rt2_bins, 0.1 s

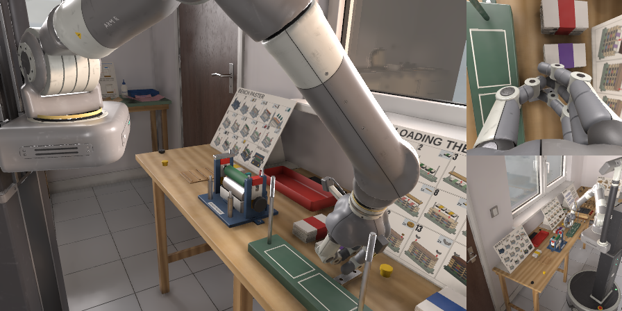R 592 -188 41, 8 45 -89, 97 17 18, 0, tips 0 -7 174, 30 -3 174, 0 10 179, -30 -5 172. Base. Camera 236 -723 463, 21 92 -32, 98 -22 2

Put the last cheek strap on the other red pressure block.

0 128 128 128 128 128 128 255 128 128 128 128 128 128 128 128 128 128 128 128 128 128 128
